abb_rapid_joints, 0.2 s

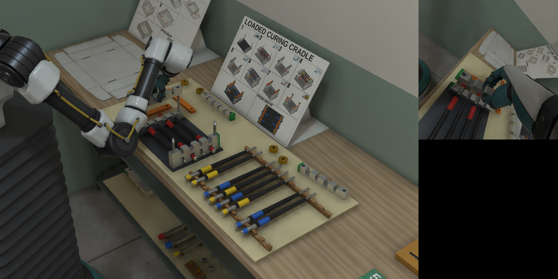R joints 24 27 105 64 -99 -44, 479 -250 130, 2 5 -100, 41 91 5, 15, tips 15 32 124, 23 61 125, 6 61 125, -10 43 56, -22 42 51. Torso joints 348. Base. Camera -828 -1203 1138, 70 41 -59, 50 -87 0
MoveAbsJ [23.8,27.1,105.2,64.4,-99.1,-44.3], vmax, fine, tool0;
g_MoveTo 14.6;
Set_thumb [15.1,31.6,124.0];
Set_index [23.3,61.1,125.1];
Set_middle [5.9,61.1,124.7];
Set_ring [-10.3,42.6,55.5];
Set_little [-22.2,42.1,50.6];
Set_torso [347.8];
Set_base [0.0,0.0,0.0];

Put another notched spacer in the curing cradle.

MoveAbsJ [23.5,26.8,104.6,64.0,-98.7,-45.1], vmax, fine, tool0;
g_MoveTo 0.0;
Set_thumb [17.1,52.4,116.3];
Set_index [22.0,50.7,122.2];
Set_middle [5.3,52.0,120.9];
Set_ring [-10.6,42.0,55.9];
Set_little [-21.7,42.1,50.5];
Set_base [0.1,0.2,0.0];
